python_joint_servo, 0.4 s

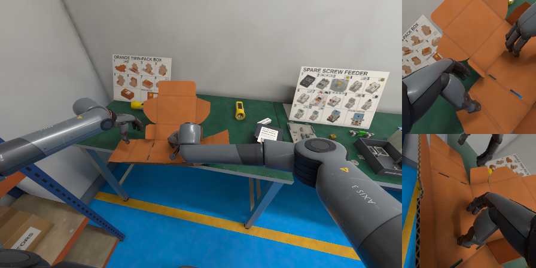R joints 77 18 -89 83 41 -47 45, 576 184 820, 20 -10 -98, 59 81 4, 70, tips 16 2 123, 27 88 125, 6 90 125, -16 90 121. L joints 16 83 -24 108 73 -48 18, 579 399 881, -1 -4 -100, -98 19 0, 72, tips 16 -3 124, 28 -91 125, 6 -91 125, -17 -91 121. Torso joints 594. Base. Head 9 43. Camera 129 11 1354, 72 12 -68, 16 -99 0
right.servo_j([1.341, 0.309, -1.555, 1.457, 0.719, -0.822, 0.779])
right.gripper.move(0.070)
right.move_thumb(0.016, 0.002, 0.123)
right.move_index(0.027, 0.088, 0.125)
right.move_middle(0.006, 0.090, 0.125)
right.move_ring(-0.016, 0.090, 0.121)
left.servo_j([0.281, 1.453, -0.413, 1.877, 1.277, -0.839, 0.322])
left.gripper.move(0.072)
left.move_thumb(0.016, -0.003, 0.124)
left.move_index(0.028, -0.091, 0.125)
left.move_middle(0.006, -0.091, 0.125)
left.move_ring(-0.017, -0.091, 0.121)
torso.move(0.594)
base.move(0.000, 0.000, 0.000)
head.move(0.159, 0.750)

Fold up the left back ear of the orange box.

right.servo_j([1.335, 0.294, -1.569, 1.430, 0.735, -0.811, 0.760])
right.gripper.move(0.055)
right.move_thumb(0.017, 0.006, 0.124)
right.move_middle(0.006, 0.088, 0.125)
right.move_ring(-0.017, 0.090, 0.121)
left.servo_j([0.367, 1.482, -0.339, 1.774, 1.582, -0.987, 0.406])
left.gripper.move(0.089)
left.move_thumb(0.016, 0.005, 0.124)
left.move_index(0.028, -0.098, 0.125)
left.move_middle(0.006, -0.099, 0.125)
left.move_ring(-0.017, -0.099, 0.121)
torso.move(0.591)
head.move(0.162, 0.749)
